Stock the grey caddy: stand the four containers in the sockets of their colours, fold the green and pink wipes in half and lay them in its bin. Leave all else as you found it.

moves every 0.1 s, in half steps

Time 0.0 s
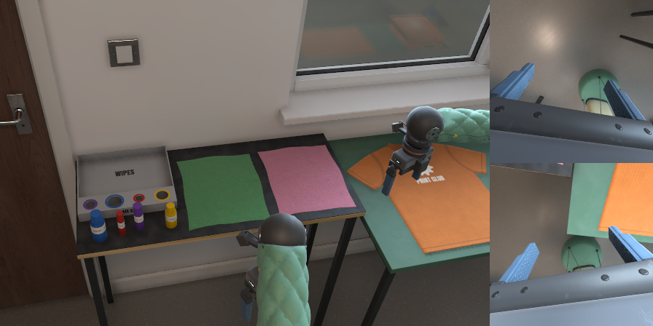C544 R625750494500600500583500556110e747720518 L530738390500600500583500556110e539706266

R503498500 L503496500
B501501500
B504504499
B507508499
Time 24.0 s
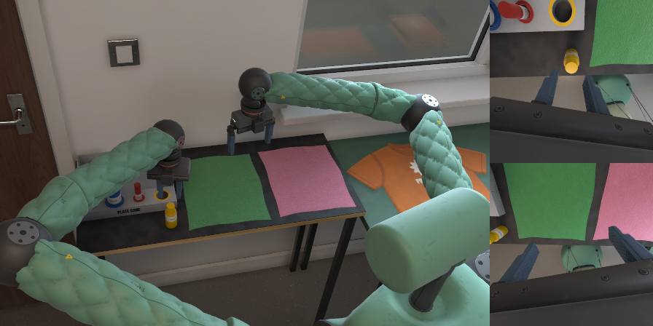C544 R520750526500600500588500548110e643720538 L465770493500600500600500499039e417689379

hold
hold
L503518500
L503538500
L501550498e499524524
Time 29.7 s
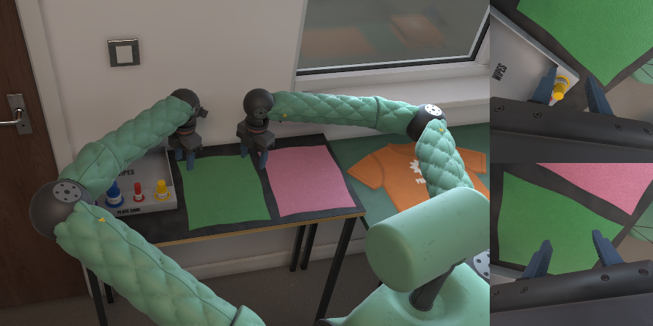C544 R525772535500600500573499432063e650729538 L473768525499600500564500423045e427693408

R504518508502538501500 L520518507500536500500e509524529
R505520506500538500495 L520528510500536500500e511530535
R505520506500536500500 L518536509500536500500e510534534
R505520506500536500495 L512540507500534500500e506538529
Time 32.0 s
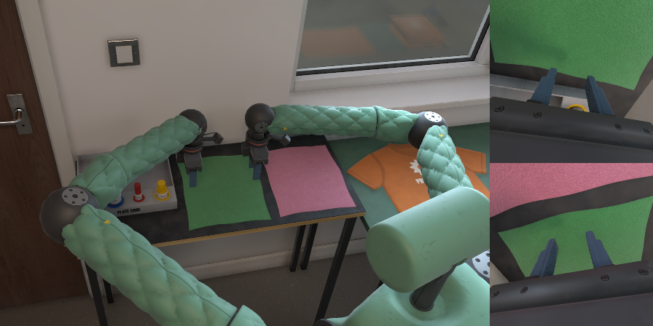C544 R527788538500600500522500402045e653735538 L478789527500600499522499402045e427704414

R501564498 L501562498
R502552497 L502550497
R502534497 L502534497
R502522497 L501520498
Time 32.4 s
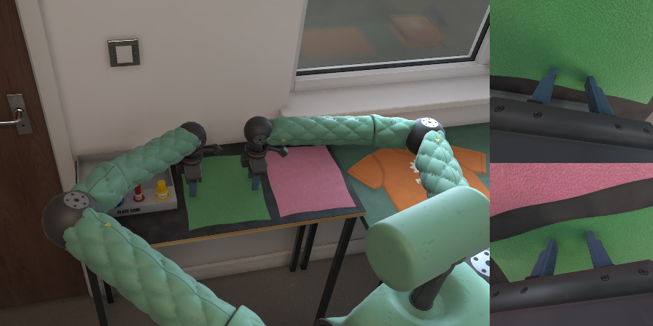C544 R527799538500600500522500402045e653741538 L478799527500600500521500402045e427710416

R501516498 L501516498
R501508498 L501510498
hold
R500502500
hold
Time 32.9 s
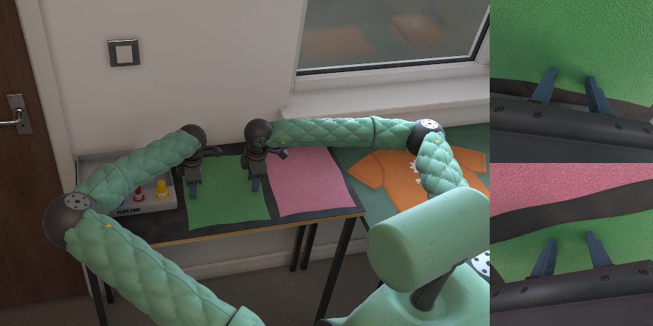C544 R527801538500600500522500402045e653742538 L478801527500600500521500402045e427711416

R501502498500500500490 L501502498500500500490
R501502498500500500490 L501502498500500500490
R500502500500500500490 L501502498500500500490
R501502498500500500490
R501502498500500500490
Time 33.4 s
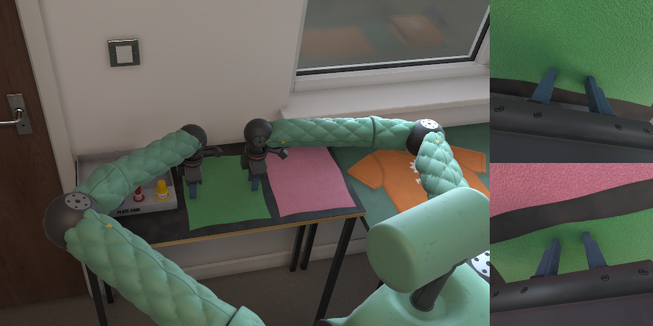C544 R527801538500600500522500402035e653742538 L478801527500600500521500402045e427711416

R501502498500500500490
R501502498500500500490
R501502498500500500490 L500502497500500500490
R501502498500500500491 L500502497500500500490
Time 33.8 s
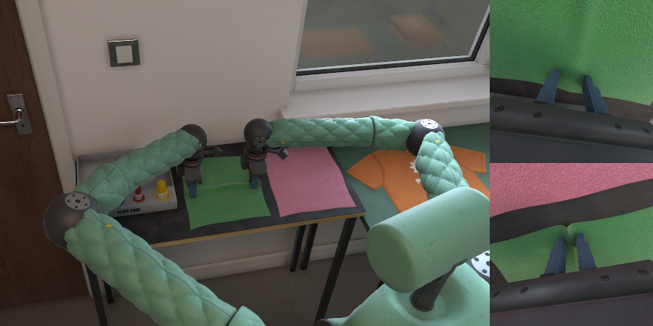C544 R527801538500600500522500402017e653742538 L478801528500600500521500402028e427711416

R501502498500500500491 L501502498500500500490
L501502498500500500490
R502502497500500500495 L500502497500500500490
L501502496500500500491
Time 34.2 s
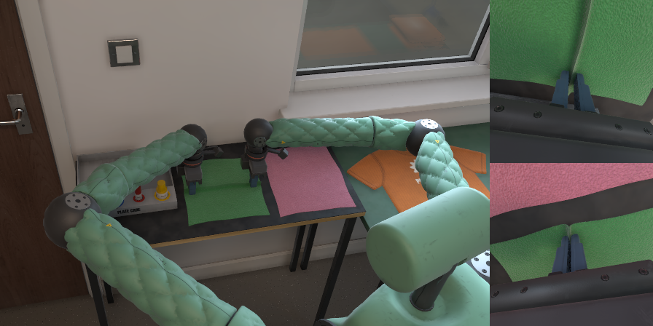C544 R527801538500600500522500402002e653742538 L478801528499600500521500402010e427711416

L501502496500500500495
hold
hold
hold
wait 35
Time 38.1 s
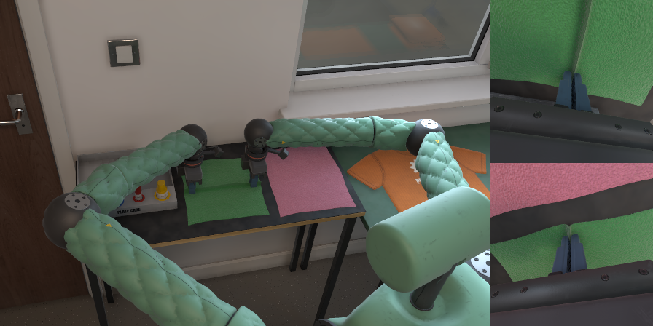C544 R527801538500600500522500402002e653742538 L478801528499600500521500402003e427711416

R502468497 L500468497e507492508
R502432497 L500434497e508476503
R501400498 L501400498e507464498
R501388496 L501388496e508462499
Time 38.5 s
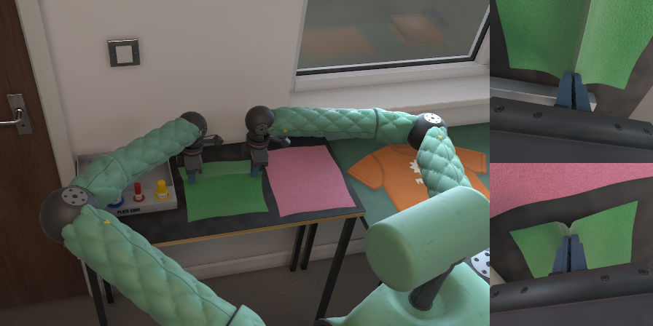C544 R527786538500600500522500402002e653737538 L478786527500600500521500402003e427705414

R500386497 L501386498e510462500
R497388500 L497388500e512464501
R485394507 L484394505e512468501
R467402515504500501500 L466402512503498500500e508474499
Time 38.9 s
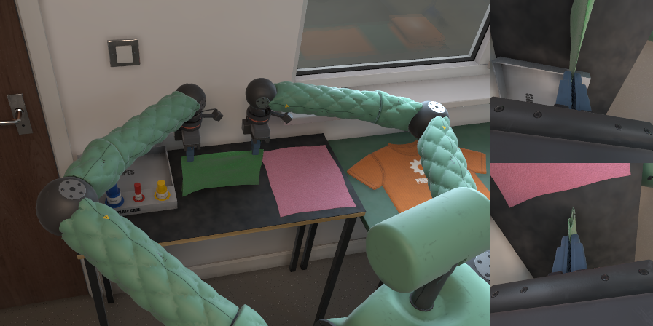C544 R525766539500600500522500402002e651726538 L477766528499600500521500402003e428695411

R441422526512498501500 L441422526512498501500e502484494
R416444537519498504500 L418444534519498504500
R402472542524498505500 L403472538521498505500
R398488544524498505500 L399488540521498505500
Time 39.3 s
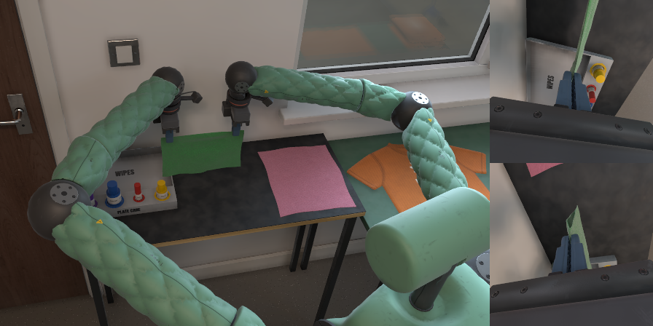C544 R507753547497599513523513404002e636718537 L458754536497599513523513403003e427692406

R395496542521498505500e396488486 L396494540521498505500e490526497
R396498537520498507500 L396496533519496504500e490526497
R396498530521498505500 L398492527518498506500e490528497
R394496526521498505500 L395494525518500506500e490530497
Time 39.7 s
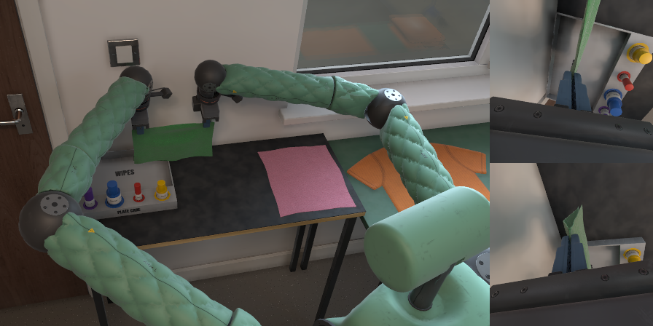C544 R484753555494596526524526406002e616714534 L435753543494596526523527406003e423696402

R392498522518500506500 L392496522518500506500e492530501
R391500520518500506500 L393498518518498506500e490536503
R391500517518500506500 L393498518518500506500e492536501
R392500515518500506500 L393498514516500505500e494536505
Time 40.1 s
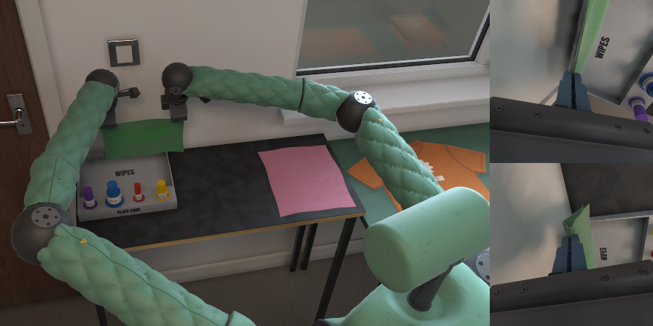C544 R460753559491593537522538410002e594712526 L412754547491592538522539410003e420701399

R397504516518500506500 L398502514516500505500e496538509
R408510514518498506500 L408508514516500505500
R437526511512498504500 L439524512
R473540510 L474536508
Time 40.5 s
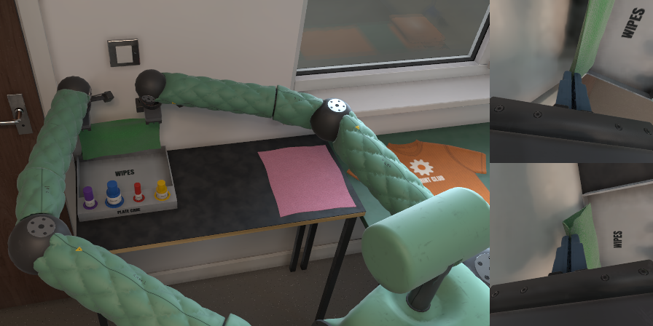C544 R443757561489589545522546414002e577713517 L395758550490589545521546414003e418706398

R494530508502500501500 L495524506
L502506501502498501500
hold
L504494495502500501500
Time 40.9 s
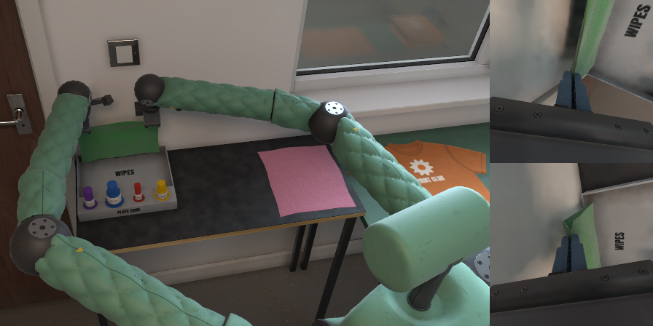C544 R443760562489588545522547414002e575715517 L394760550489588546522547414003e418708398

R502498497
hold
hold
R504498501 L504496501
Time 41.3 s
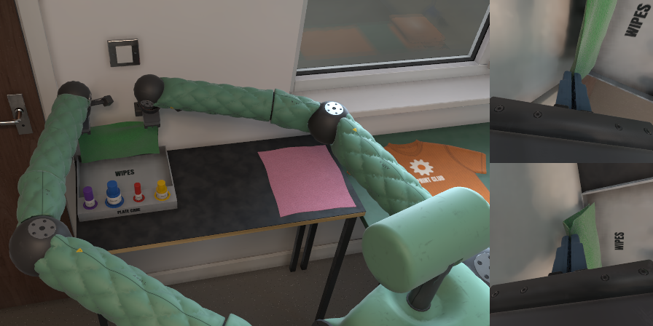C544 R443760562489588545522547414002e575716517 L394761550489588546522547414003e418709398

R507498500 L506494502
hold
hold
hold
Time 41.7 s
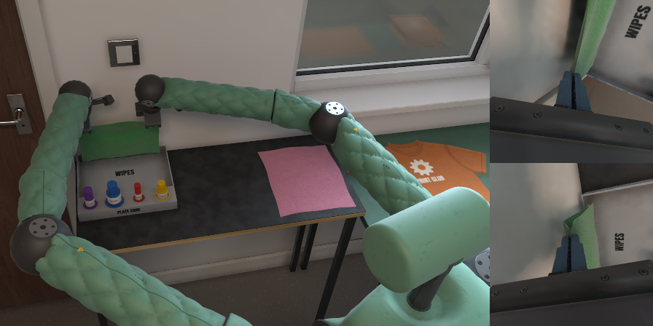C544 R443761562489588545522547414002e576716517 L395760551489588546521547414003e418709398

hold
hold
hold
hold
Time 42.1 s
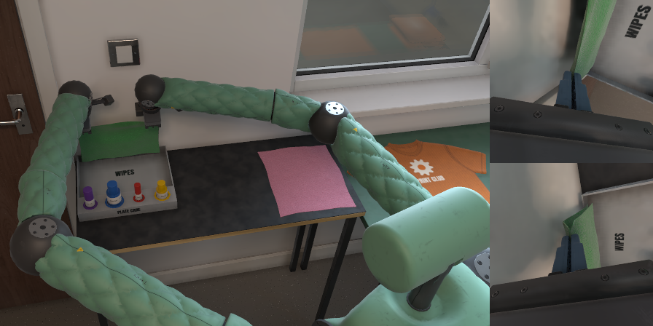C544 R443761562489588545522547414002e576716517 L395761551489588546521547414003e418709398

hold
R505516494 L504516491
R505536486 L504536481497500500500e500522510
R506548475491500498500 L505548469490500497500
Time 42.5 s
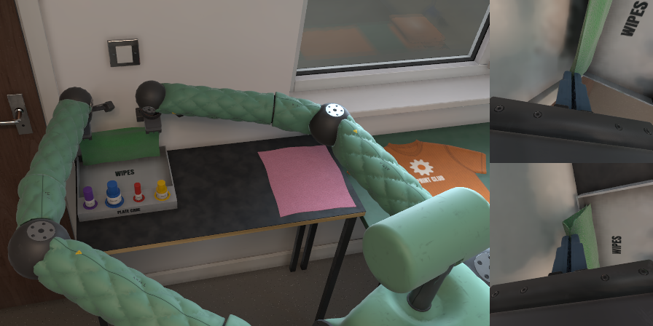C544 R443766560489589545522546414002e576718518 L395766548489589544521546414003e417710397

R508546462484500495500 L511544461484500495500
R513546452478500493500 L514548453478500496500
R515548449476500495500 L515546449476500495500
R516546452476500495500 L514546451475500494500e506520522
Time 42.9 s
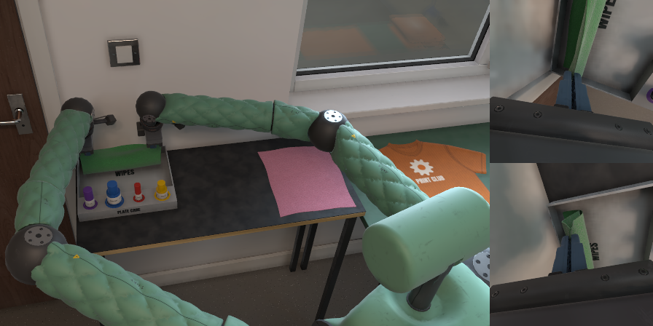C544 R445775552492594532523533409002e577724519 L397775540492594532523533408003e416712395

R514548453476500495500 L513546452475500494500e508518526
R513548455476500495500 L514546458476500495500e509522529
R512546459476500495500 L512546459478500496500e507528528
R513544462479500495500 L512546464479500495500e509528529
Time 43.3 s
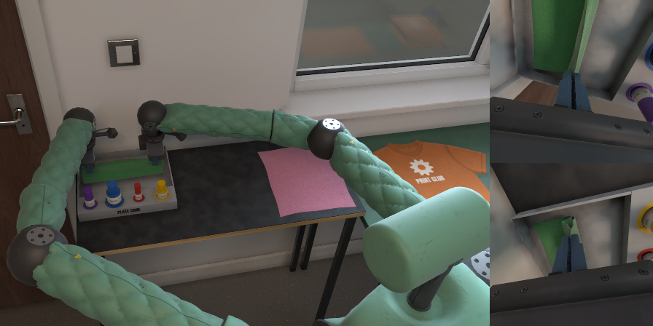C544 R448787542496599514524514404002e577732519 L399787530496599514524514404003e416714396

R512546464479500495500 L510546463479500495500e509530532
R510544465479500495500 L510542465481500496500e510530534
R509538472484500495500 L510536470482500497500e511526533
R509522482490500497500 L509520482
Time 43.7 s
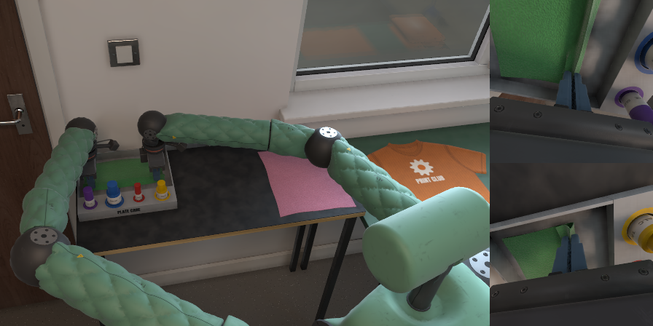C544 R449797536500600501525501403002e576739519 L401797523500600501524501403003e416717398

R505504494 L505504494496500499500
hold
hold
hold
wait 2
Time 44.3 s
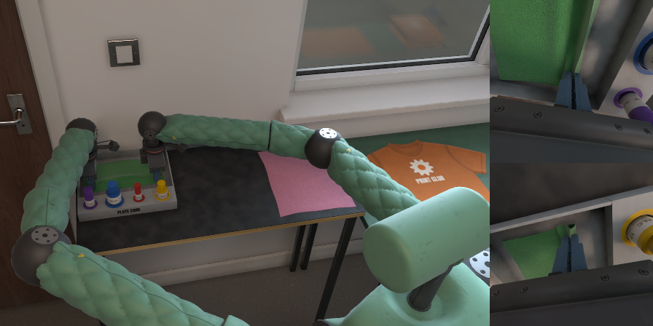C544 R449797536500600500525500403002e576740519 L401797523500600500524500403003e417717398

R502494497
hold
hold
hold
R503498500500500500522 L501496498500500500521
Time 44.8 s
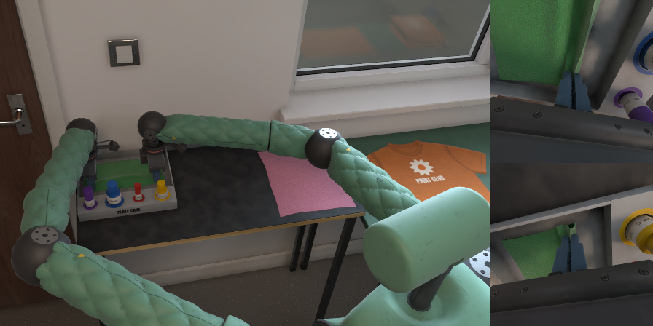C544 R449797535500600500525500403002e576740519 L401797523500600500524500403003e417717398

hold
hold
hold
R502492497 L504492498
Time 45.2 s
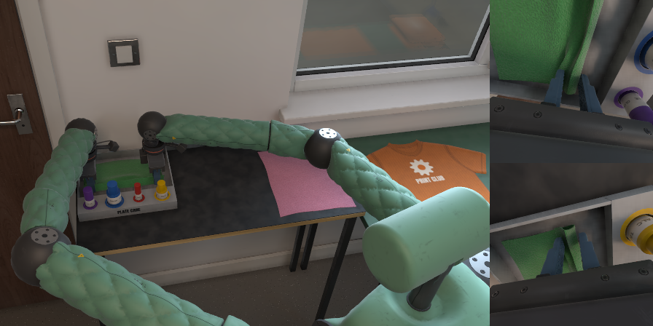C544 R449797535500600500525500403024e576740518 L401797523500600500524500403024e417717398

R507476488 L507476488
R510456480500500500508 L508454479500498500509
R509428482 L507426480e503478500
R505404489500500500509 L505404489500500500508e508470506
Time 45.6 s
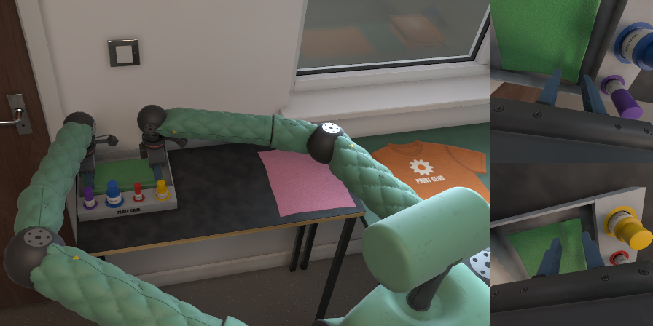C544 R450786532500600500525500403041e577736520 L402786520500600500525500403040e416713394

R508392496 L508390496e511470513
R517390497500500500504 L516390499500500500504e512470514
R546412502 L546410504e515472521
R580434506 L578434508e515478526
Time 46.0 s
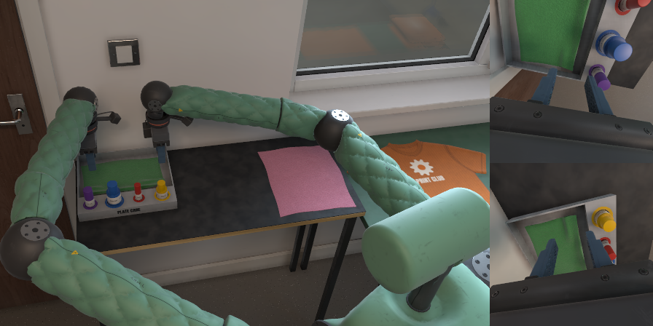C544 R457766532500600501524501403045e581725521 L408766520500600500525500403045e417704393

R605466513 L603466511499502502500e516486529
R612488513499502502500 L612488513e516496536
R612500513 L614498514e516502539
R615502512498502499500 L614500514e520500544
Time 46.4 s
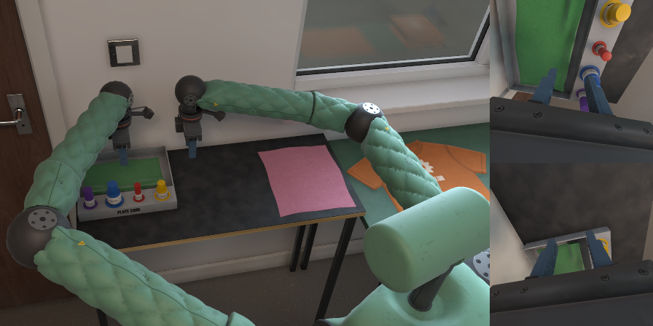C544 R479764535499600501524501403045e603725531 L431764523499600500524500403045e419700396

R615500510 L612498513e521500545
R616500511 L615498512501502498500e523502549
R618498512 L617498514e525502553
R618500512 L615498512500502500500e529500556
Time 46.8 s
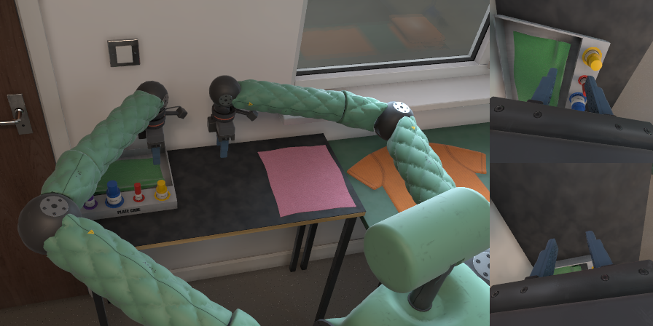C544 R503764538500600500523501403045e626727537 L455764527500600500523501403045e423697402

R618500512498502499500 L617500514e532500558
R613502511 L612500513e533502559
R615502512 L612500513e537500562
R615502512 L614500514498502499500e540500564
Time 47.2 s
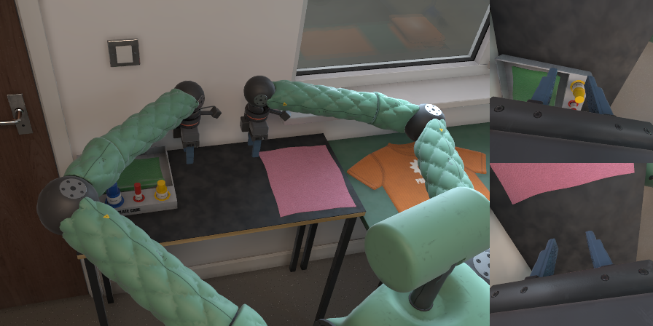C544 R527765541500600500522500403045e649729538 L478765530499600500523500403045e429695412

R617502514500502500500 L615502515e543502566
R614506514 L613506516e546504566
R610514516 L610514516e549510568
R606520518 L607520519e551516569
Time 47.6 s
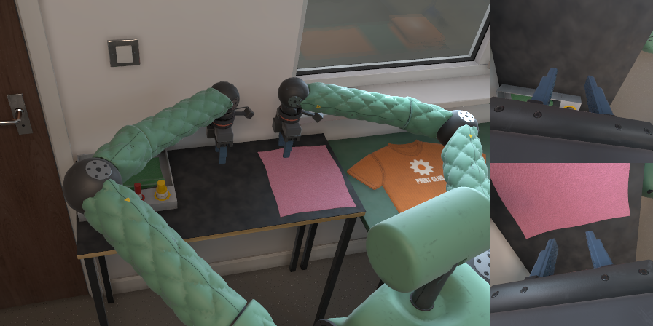C544 R551767545499600500522500402045e673731536 L502767534499600499522499402045e438693424

R606526521 L606526521e554520572
R606530521 L605530523e558522573
R602532520 L602532523e560526571
R602532523 L605536523e564528572
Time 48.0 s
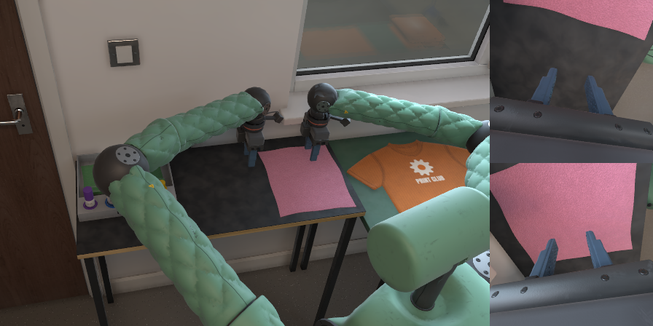C544 R571774549499600500522500402045e695734530 L522773539499600499522499402045e449695437

R602534523 L603536521e568528570
R601534522 L599534521e569528565
R586528518 L583526519e562528558
R562520513 L562518513e550524544
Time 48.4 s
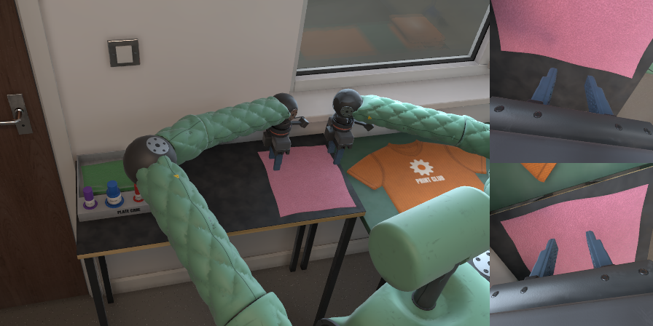C544 R593782555499600500522500402045e713736521 L544781544499600499522499402045e462698449

R531510505 L534510505
R508500499
L497496498
hold
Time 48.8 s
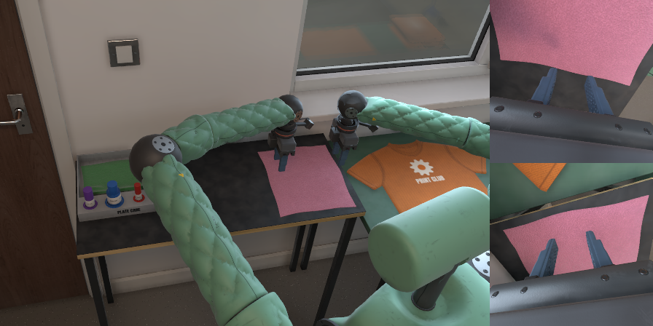C544 R595783556500600500522500402045e716737519 L546783545500600499522499402045e465699452

hold
hold
R498496499 L498496496
R495496496 L495496494
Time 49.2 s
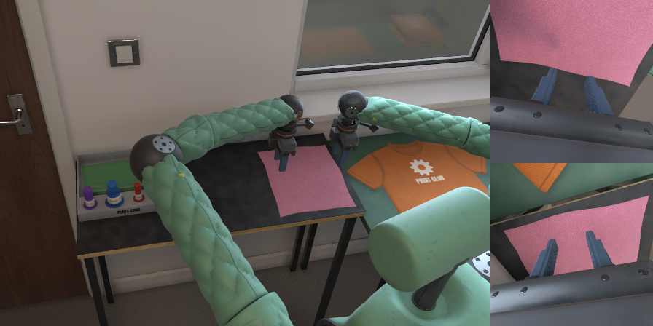C544 R596783556500600500522500402045e716737519 L547783545500600499522499402045e465699452

hold
hold
hold
hold
R500520497 L500520497
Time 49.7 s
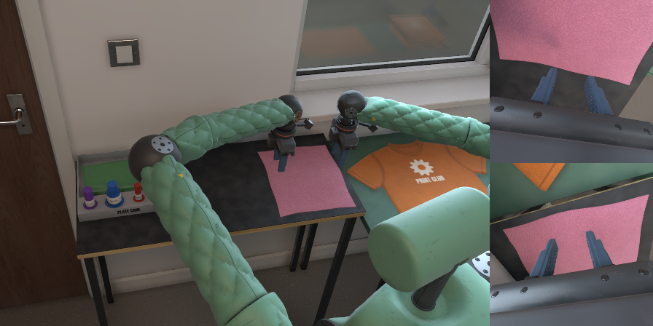C544 R595783556500600500522500402045e716737519 L546783544500600499522499402045e464699452

R500544497 L500546497
R501560498 L500564500e509546519
R501560498 L502560501503500500500e510540517
R500548497 L501548498e508534513
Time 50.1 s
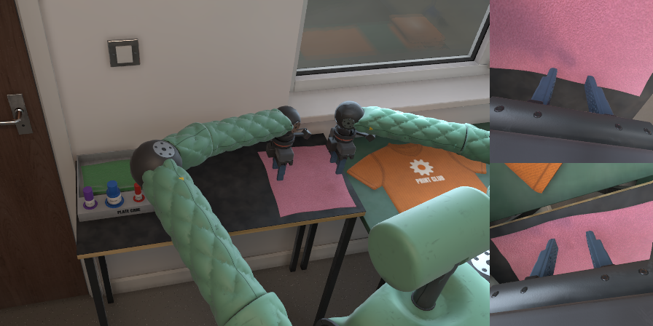C544 R595794556500600500522500402045e716741519 L546794545500600500522500402045e464705454

R501534496 L501534496
R500520497 L501522496
R500516497 L500516497
L498508499
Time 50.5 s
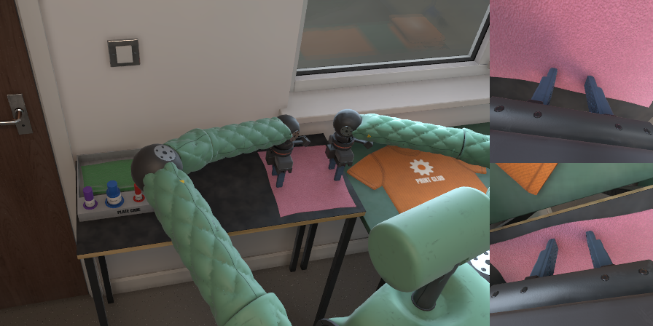C544 R595801555500600500522500402045e716743519 L547801545500600500522500402045e464709454

R500502497
hold
hold
R500502497501500498490 L498502499500502500490
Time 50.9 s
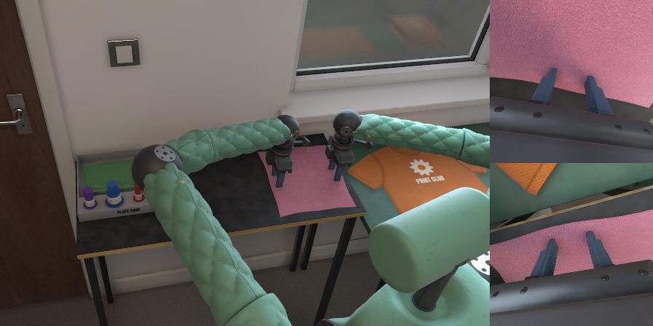C544 R595801555500600500522500402045e716743519 L547801545500600500522500402045e465709455

R500502497501500498490 L498502499500502500490
R498502499500500500490 L498502499500500500490
R498502499500500500490 L500502497500500500490
R498502499500500500490 L500502497500500500490
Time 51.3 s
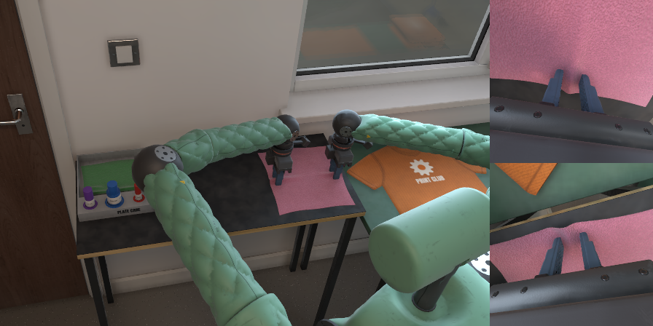C544 R595801555501600500522500402027e716743519 L546801545500600500522500402026e465709455

R498502499500500500490 L500502497500500500490
R498502499502500501490 L500502497500500500490
R500502497502500501491 L500502497500500500491
R500502497500500500491 L500502497501500498491
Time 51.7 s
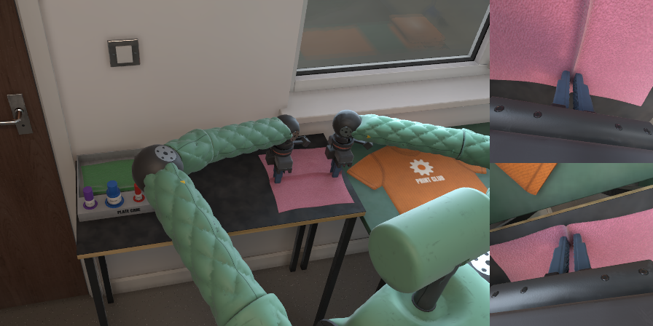C544 R595801555500600500522500402008e716743519 L546801545500600500522500402007e465709455

hold
R500502500500500500495 L498502496500500500495
hold
hold
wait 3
